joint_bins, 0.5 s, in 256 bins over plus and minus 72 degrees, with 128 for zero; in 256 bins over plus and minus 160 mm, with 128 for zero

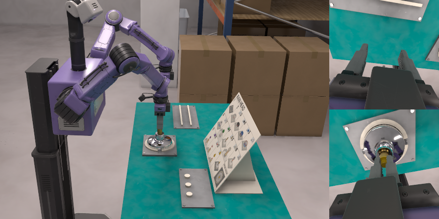R joints 137 -1 48 104 -23 -60 83, 407 26 111, 0 0 -100, 0 -100 0, 12. L joints 169 45 5 121 -33 -73 49, 418 327 157, 0 0 -100, 0 -100 0, 66. Torso joints 716. Base. Camera 473 -1591 937, -3 91 -42, 100 4 2

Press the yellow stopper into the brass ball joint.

127 127 127 128 127 129 128 0 128 128 128 128 128 128 128 180 128 128 128 128
